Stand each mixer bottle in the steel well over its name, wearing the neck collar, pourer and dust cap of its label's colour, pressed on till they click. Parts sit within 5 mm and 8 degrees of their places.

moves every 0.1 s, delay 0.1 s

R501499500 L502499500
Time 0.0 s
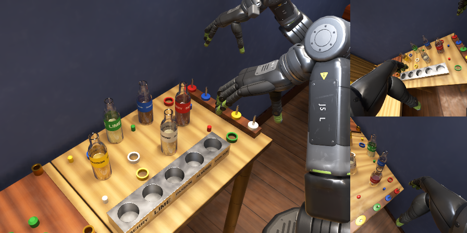C543 R541633477500600500408500540096t515488623i521606624m504606625r487607622l472604602e610634508 L540612377500600500592500460096t515512623i521394624m504394625r487393622l472396602e564621314

hold
Li501500500r500511501l500502501
R502499501 Li502500500m501500500r500542494l502524507
Li502500500m502500500r502563467l506554496
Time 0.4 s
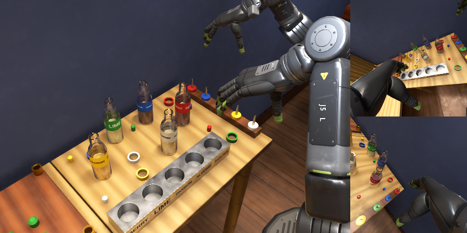C543 R541633477500600500408500540096t515488623i521606624m504606625r487607622l472604602e609634508 L540613377500600500592500460096t515512623i522395624m504394625r487410622l472402605e564621314

Lr503551448l507561468
Lr502523457l505539455
Ll501511465
L501499501l500500486
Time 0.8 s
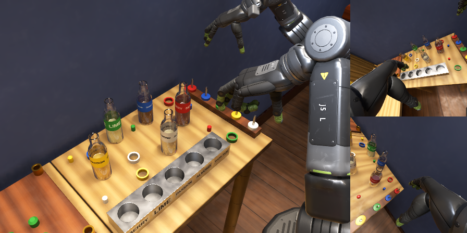C543 R541633477500600500408500540096t515488623i521606624m504606625r487607622l472604602e610634508 L540613377500600500592500460096t515512623i523394624m506394625r490460571l479462566e564621314

Lr500500498l501500496
Lr500500498l501500498
Ri501500500r500489501l500498501 Lr500500498l501500498
Ri502500500m501500500r500458494l502476507 Lr500500498
Ri502500500m502500500r502437467l506446496 Lr500500498l500500499
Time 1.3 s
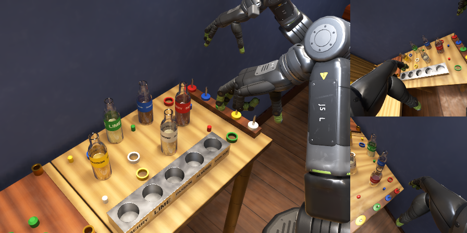C543 R541633477500600500408500540096t515488623i522605624m504606625r487599622l472602603e610634508 L540613377500600500592500460096t515512623i523394624m506394625r490461568l479462561e564621314

Rr503449447l507439468 Ll500499499
Rr502477457l505462455
Rl501489465 Lr500499499l500499499
Rr500500496l500500486
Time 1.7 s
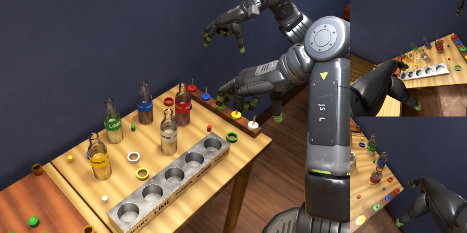C543 R541633477500600500408500540096t515488623i523606624m506606625r490539572l479538570e610634508 L540613377500600500592500460096t515512623i523394624m506394625r490461567l479461560e564621314

Rr500500498l501500497
Rr500500498l501500498
R501500500r500500498 L501499500
Rr500500498l500500498e502498501 L501500500e500497497
Rr500500498e503496502 Le501495494
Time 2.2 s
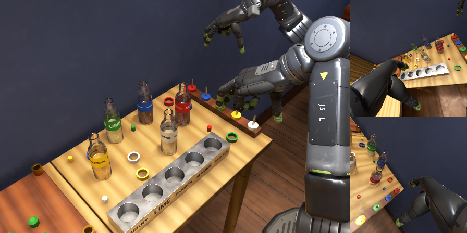C543 R541634477500600500408500540096t515488623i523606624m506606625r490539569l479538562e610634509 L540613377500600500592500460096t515512623i523394624m506394625r490460566l479461559e564621313

R502499500l500500499e505494502 L502499501e503493492
R501502501r500501499l500501499e505496503 Le503493492
Rr500501499e506494503 L500500501e503492492
Re507492502 Le504490490
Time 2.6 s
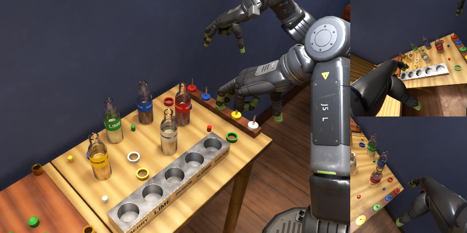C543 R541633477500600500408500540096t515488623i523606624m506606625r490540567l479539560e612631510 L540613377500600500592500460096t515512623i523394624m506394625r490460566l479461559e565617310

Re507491502 Le504489490
Re508489502 Le505488489
Re508489502 Le506488489
Re508490502 Le506488490
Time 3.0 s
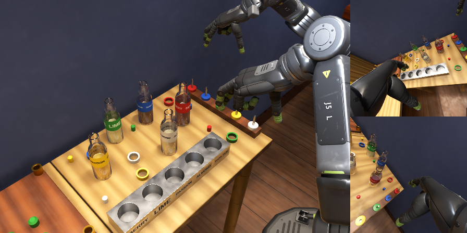C543 R541633477500600500408500540096t515488623i523606624m506606625r490540566l479539560e616626510 L540613377500600500592500460096t515512623i523394624m506394625r490460566l479461559e568612305

Re508490502 L501500501e505488491
Re508489501 Le505487491
R502499500e508488501 L502499500e506486491
Re508488501 Le506486491
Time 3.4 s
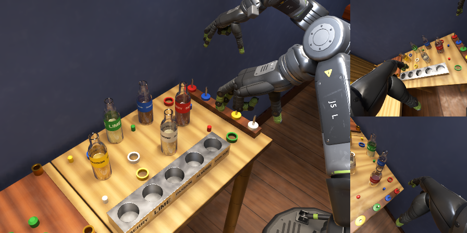C543 R541634477500600500408500540096t515488623i523606624m506606625r490540566l479539560e619621511 L540613378500600500592500460096t515512623i523394624m506394625r490460566l479461559e570606301

Re508488501 L502499500e506486492
R501499501e507488501 Le506486493
Re506490500 Le505488494
Re505490500 L501498501e504488494
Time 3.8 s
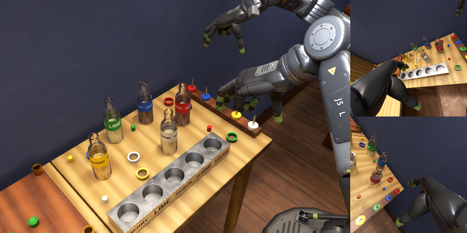C543 R541634477500600500408500540096t515488623i523606624m506606625r490540566l479539560e622616511 L540613377500600500592500460096t515512623i523394624m506394625r490460566l479461559e572601298

R501498500e505490500 Le504487494
Re505491500 L502498500e504489495
R502499500e504493500 Le503492496
R502499501e502495500
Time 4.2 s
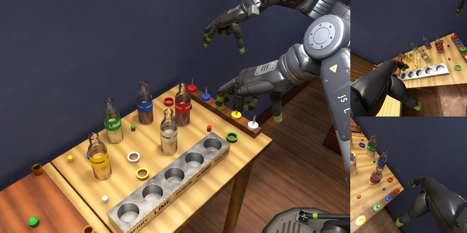C543 R541633477500600500408500540096t515488623i523606624m506606625r490540566l479539560e624613511 L540613377500600500592500460096t515512623i523394624m506394625r490460566l479461559e574597296

L501497501
hold
hold
hold
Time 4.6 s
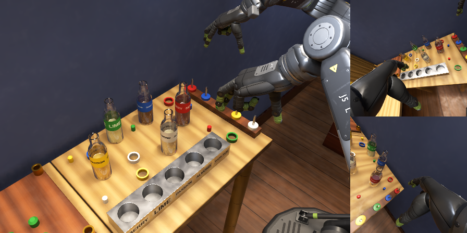C543 R541634477500600500408500540096t515488623i523606624m506606625r490540566l479539560e624612511 L540613377500600500592500460096t515512623i523394624m506394625r490460566l479461559e574596296

hold
hold
hold
B500503497
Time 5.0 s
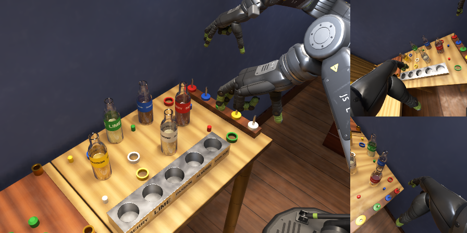C543 R541633477500600500408500540096t515488623i523606624m506606625r490540566l479539560e624612511 L540612377500600500592500460096t515512623i523394624m506394625r490460566l479461559e574596296

B500510490
L501499499 B501520480
B502530471
B503539463
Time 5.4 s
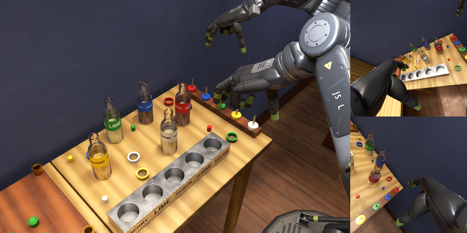C543 R543633478500600500411500545096t515488623i523606624m506606625r490540566l479539560e627612506 L537612378500600500589500455096t515512623i523394624m506394625r490460566l479461559e566596294

B504546455
B505552449
B505557444
B505561440
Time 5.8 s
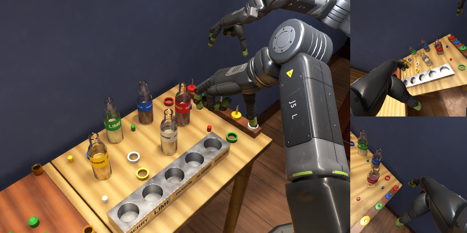C543 R544633475500600500418500557096t515488623i523606624m506606625r490540566l479539560e632612491 L524612377500600500582500443096t515512623i523394624m506394625r490460566l479461559e541596290

B506562439
B506562440
B506562440
B505559442
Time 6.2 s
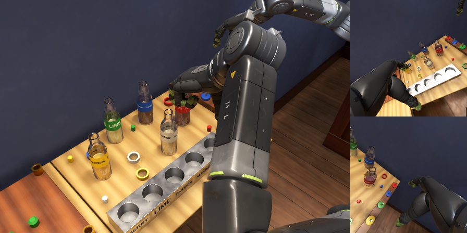C543 R547633471500600500430500571096t515488623i523606624m506606625r490540566l479539560e636612472 L509612378500600500571500429096t515512623i523394624m506394625r490460566l479461559e511596291

B505554447
B504548452
B503541460
B502532468
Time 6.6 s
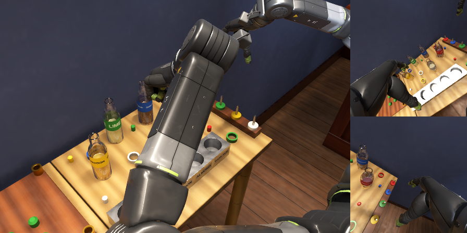C543 R548633468500600500440500580096t515488623i523606624m506606625r490540566l479539560e638612457 L498613382501600500560500420096t515512623i523394624m506394625r490460566l479461559e487596295

B502524476
B501514486
hold
hold
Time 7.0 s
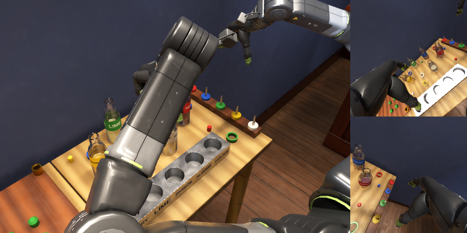C543 R548633468500600500444500583096t515488623i523606624m506606625r490540566l479539560e638612452 L494613384500600500556500417096t515512623i523394624m506394625r490460566l479461559e479596298

hold
hold
hold
hold
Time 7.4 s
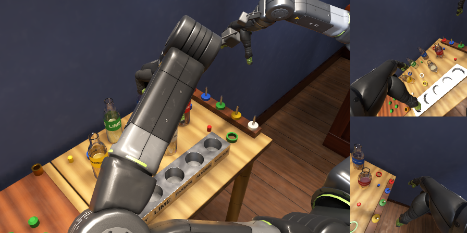C543 R549633468500600500444500583096t515488623i523606624m506606625r490540566l479539560e637612452 L495612384500600500556500417096t515512623i523394624m506394625r490460566l479461559e479596297

hold
hold
hold
L495503508500501500500t500496501i500507501m500504500
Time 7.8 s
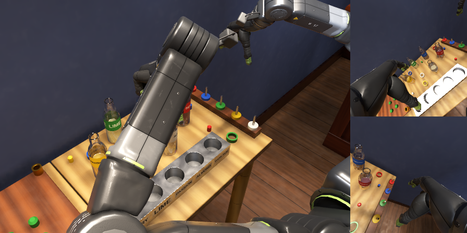C543 R549633468500600500444500583096t515488623i523606624m506606625r490540566l479539560e637612452 L495612384500600500556500417096t515512623i523394624m506394625r490460566l479461559e479596297

L486508516500503500500t500491501i500513501m500509500
L477514526500506500500t500489501i501514501m500512500
L472519532500508500500t500487500i501510500m500512500
L469522536500509501500t500495500i500504500m500505500
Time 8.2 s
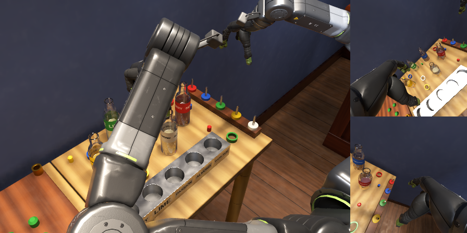C543 R549633468500600500444500583096t515488623i523606624m506606625r490540566l479539560e637612452 L486618394501600500550499413077t515500624i524410626m506406625r490460566l479461559e478599302

L469522536501510501500t500494500i500502500m500505500e496508520
L469521536501512501500t500495500i500502500m500502500e497507521
L469521536501512500500t500486500i500506500m500506500r500500498l500500499e497509525
L469522536501512500500t500498500i500501500m500501500r500500499l501500500e498509529
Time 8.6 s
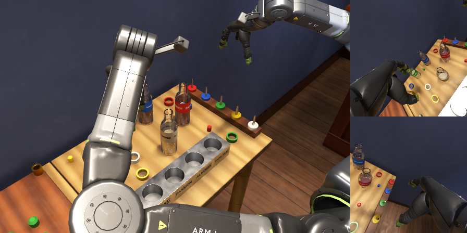C543 R549633468500600500444500583096t515488623i523606624m506606625r490540566l479539560e637612452 L472628409501600499535499406064t515492624i524414626m506411625r490460566l479461559e476602311

L469522536501512501500t500503500i500499500m501501500r500500501
L468522536501511501500i500497500r500500501l500500501
L469522536501510501500
L471523534501509501500t500501500
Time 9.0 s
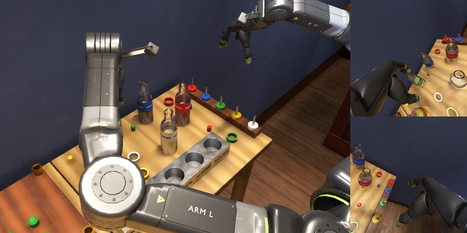C543 R549633468500600500444500583096t515488623i523606624m506606625r490540566l479539560e637612452 L459637424501600499520499402067t515494624i524412626m507412625r490460566l479461560e477607326

L475523529501508501500
L484520519501505501500
L493516510
L499508503501501501500
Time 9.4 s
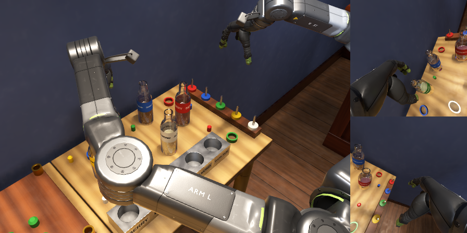C543 R549633468500600500444500583096t515488623i523606624m506606625r490540566l479539560e637612452 L451647433500600499512499401067t515494624i524412626m507412625r490460566l478461560e479612338

L501502500
hold
hold
hold
hold
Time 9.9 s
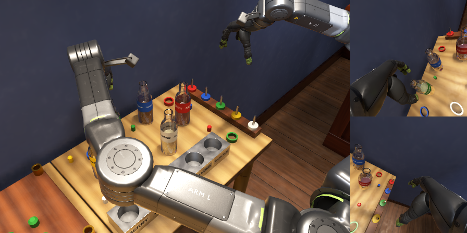C543 R549633468500600500444500583096t515488623i523606624m506606625r490540566l479539560e637612452 L451648434500600500512500401067t515494624i524412626m507412625r490460566l478461560e479612338

L502498499
L503497499
hold
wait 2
L501508499e499501502
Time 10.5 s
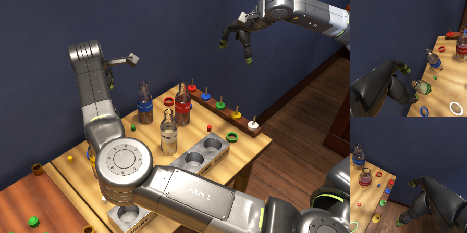C543 R549633468500600500444500583096t515488623i523606624m506606625r490540566l479539560e637612452 L451647433500600500512500401067t515494624i524412626m507412625r490460566l478461560e479612337

L501518499500500499500e499505499
L500526499
L500529499
L501530499
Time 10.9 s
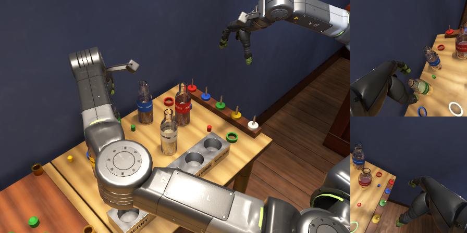C543 R549633468500600500444500583096t515488623i523606624m506606625r490540566l479539560e637612452 L451655433501600500512500401067t515494624i524412626m507412625r490460566l478461560e478616336

L502527499
L502519500
L501512499
hold
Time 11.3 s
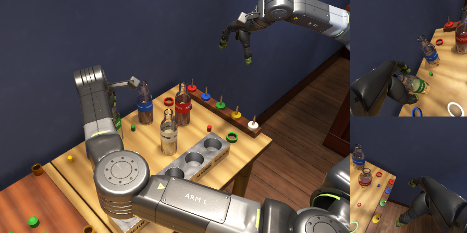C543 R549633468500600500444500583096t515488623i523606624m506606625r490540566l479539560e637612452 L451666433501600500512500401067t515494624i524412626m507412625r490460566l478461560e478620336

L501500499
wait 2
L502499500t500494500i500505500m500506500
L502500500t500489500i500510500m500511500
Lt500488500i500511500m500512500
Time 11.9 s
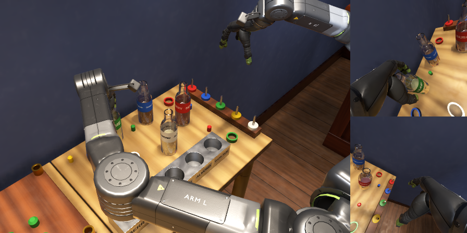C543 R549633468500600500444500583096t515488623i523606624m506606625r490540566l479539560e637612452 L451667433501600500512500401061t515492624i524415626m507415625r490460566l478461560e478621336

Lt500489500i500512500m500512500
L501499499t500499500i500512500m500512500
Lt500498499i500502499m499502499
Lt501486498i499503499m499503498r500500497l501500498
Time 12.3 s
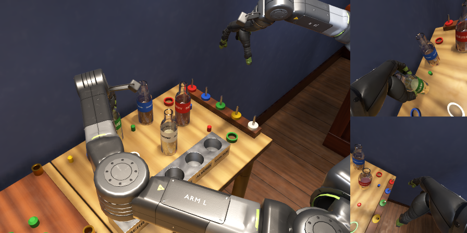C543 R549633468500600500444500583096t515488623i523606624m506606625r490540566l479539560e637612452 L451667433500600500511500401046t515488625i524427626m507427626r490460566l478461560e478621336

L501498498t502474495i499505498m499505497
L503489496t502476495i499509498m500509497r500500497l501500497
L506480492t501476495i499513498m500513497r500500497l501500497
L514476479r500500497
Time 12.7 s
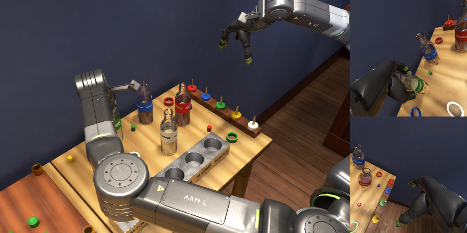C543 R548633468500600500444500583096t515488623i523606624m506606625r490540566l479539560e637612452 L452665432501600500512500401044t516483624i524424625m506424625r490460563l479461557e477619334

L523478464r500500497l500500498e491487460
L527481454r500500497l500500498e492489450
L529484452e495494451
L529487452m500513496r500499497l500499498e498497453
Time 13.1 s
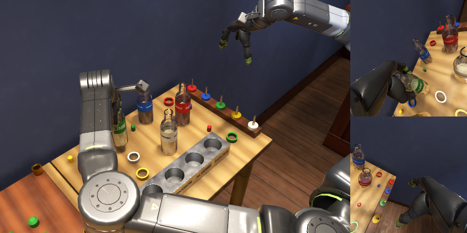C543 R549633468500600500444500583096t515488623i523606624m506606625r490540566l479539560e637612452 L460658417500600500512500401044t515483624i524425626m506424626r490460560l479461554e474616314

L529488453e502499452
L529487453
L529485453r500499499l500499498
L529487452
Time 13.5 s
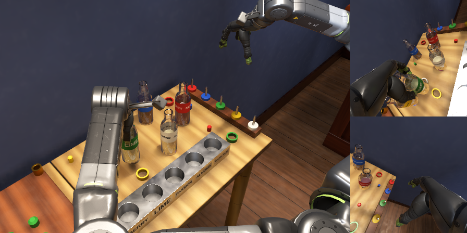C543 R549633468500600500444500583096t515488623i523606624m506606625r490540566l479539560e637612452 L471653398500600501512501401044t515483624i525425626m507424626r490459557l478460552e475616294

L529487453
L528489456t502477495r499499499
L525492460
L518500472
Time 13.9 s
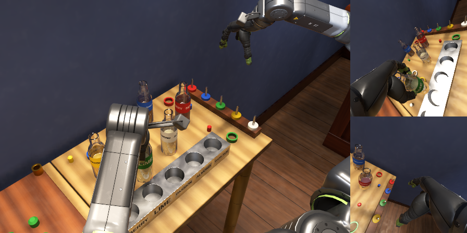C543 R549633468500600500444500583096t515488623i523606624m506606625r490540566l479539560e637612452 L482649379500600501512501401044t515483624i525425626m507424626r490458556l478459551e480620277

L510506484
L505506494
hold
L502498500499500500500
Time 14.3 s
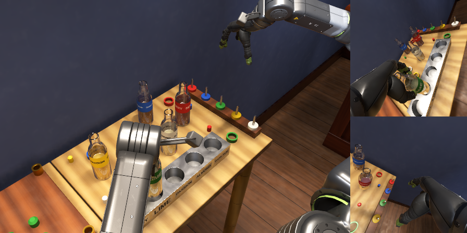C543 R549633468500600500444500583096t515488623i523606624m506606625r490540566l479539560e637612452 L486651373500600500512500401044t515483624i525425626m507424626r490458556l478459551e482621273

L502498499
hold
hold
L501498500
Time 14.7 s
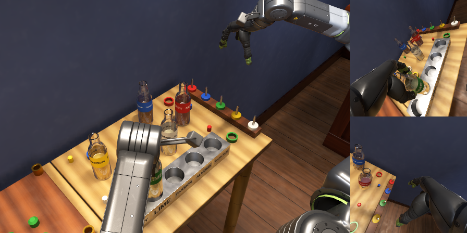C543 R549633468500600500444500583096t515488623i523606624m506606625r490540566l479539560e637612452 L486652372500600499512499401044t515483624i525425626m507424626r490458556l478459551e482621273

L501500500501500500500
L501502499
L501504498
L501504499501500500500
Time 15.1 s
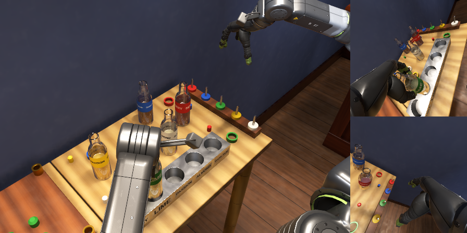C543 R549633468500600500444500583096t515488623i523606624m506606625r490540566l479539560e637612452 L486653372501600500512500401044t515483624i525425626m507424626r490458556l478459551e482622272

L502503499
L502503499
L502503500
L501504500
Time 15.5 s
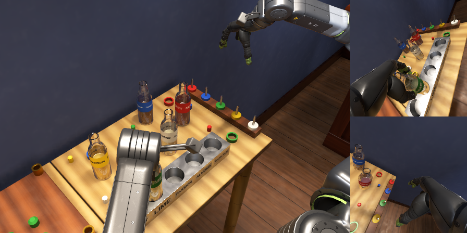C543 R549633468500600500444500583096t515488623i523606624m506606625r490540566l479539560e637612452 L486655372501600501512501401044t515483624i525425626m507424626r490458556l478459551e483622271

L501503500
L501503500
L502503500
L502503499
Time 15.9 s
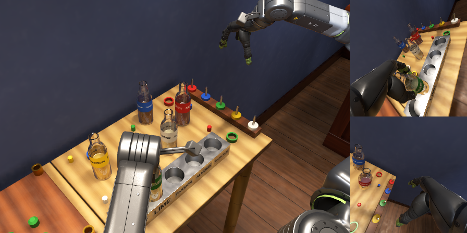C543 R549633468500600500444500583096t515488623i523606624m506606625r490540566l479539560e637612452 L486657372501600501512501401044t515483624i525425626m507424626r490458556l478459551e483622271

L502503499
L501503500
L501503500
L501503500
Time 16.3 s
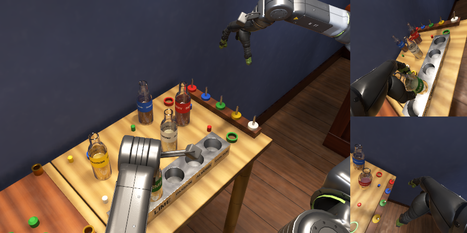C543 R549633468500600500444500583096t515488623i523606624m506606625r490540566l479539560e637612452 L486660372501600501512501401044t515483624i525425626m507424626r490458556l478459551e483623270

L502503500
L502503500t503477495i497513497r500499500
L502504499
L502504499
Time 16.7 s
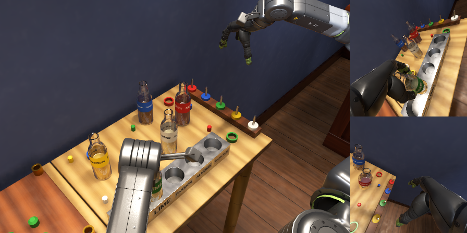C543 R549633468500600500444500583096t515488623i523606624m506606625r490540566l479539560e637612452 L486662372501600501512501401044t516484624i524425625m507425625r490458556l478459551e483623270

L501503500
L501503500
L501503500
L502503500
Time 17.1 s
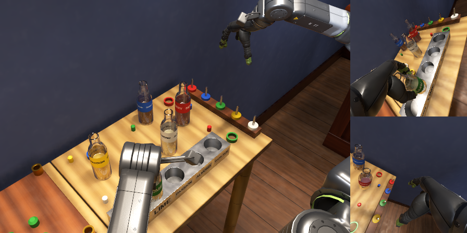C543 R549633468500600500444500583096t515488623i523606624m506606625r490540566l479539560e637612452 L486664372501600501512501401044t517484624i523425625m506425625r490457556l478459551e483623270

L502503500t500476495
L502503500
hold
hold
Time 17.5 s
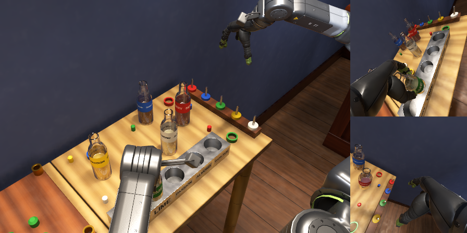C543 R549633468500600500444500583096t515488623i523606624m506606625r490540566l479539560e637612452 L486666372501600501512501401044t516484624i523425625m506425625r490457556l478459551e483623270

hold
R493500492500498500500t500505501i500491501m500494500 L501500499t500488498i499506499m500506498
R484501484500496500500t500511501i500486501m500489500 Lt501500500i500500501m500501500
R473503475500493500500t500511501i501486500m500488500 Lt500501500i500499500m500499500
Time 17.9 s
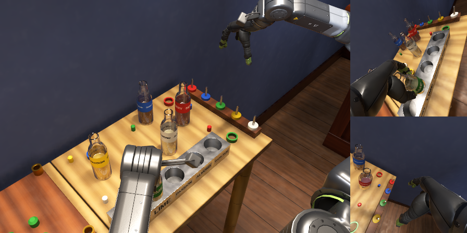C543 R547633466500600500443500582095t515491624i523600625m506603625r490540566l479539560e634612451 L486666372501600501512501401045t516484624i523424625m506424625r490457556l478459551e483623270

R467505469500491500500t500513500i501496500m500488500 L501497499t500501500i500499500m500499500
R463507464500489500500t500505500i500496500m500495500 L501488500t500502500i500498499m500498500
R463507464500488501500t500505500m500495500 L501476500t500502500i500498500m500497500
R463506465500486501500t500509500i500493500m500496500r500500499l500500499 L502461500t499508500i500492500m500491500r500501502l500500502
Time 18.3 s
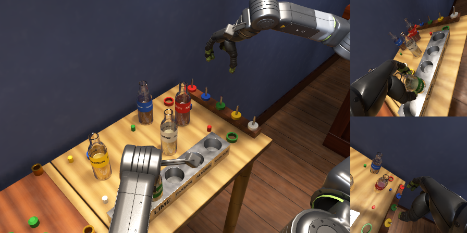C543 R532636453501600500432501574072t515503624i524590625m506590625r490540566l479539560e622612448 L485663372501600501512501401050t516487624i524422625m506422625r490457556l478459551e483623270

R464506465500486501500t500502500i500499500m501498500l501500500 L501453501t499508500i500490500m500490500r500502506l500501503
R464507465500486500500 L496455504m500493500r500501505l501502506
R463507465500486500500 L489464508t500502500i500497500l500501504
R462507465500486501500 L476476516r500500502l500500503
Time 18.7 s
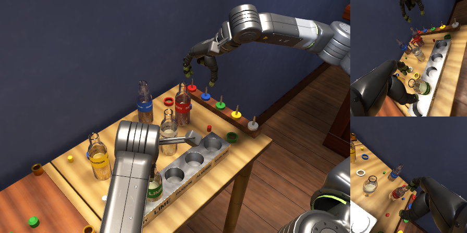C543 R516639439501600500419501558066t515507624i524587625m507588625r490540566l479539560e608613442 L484646373501600501512501401067t515494624i524412625m506413626r490459561l478460555e481620275

R463507465500487501500 L464485523r500500502l500500502
R466509467500489501500 L458495527499500501500r500500502
R470511471500492501500e475498480 L457500528r500500502l501500502e491487527
R481513480500495501500e485494486 L457503529r500500502e494487530
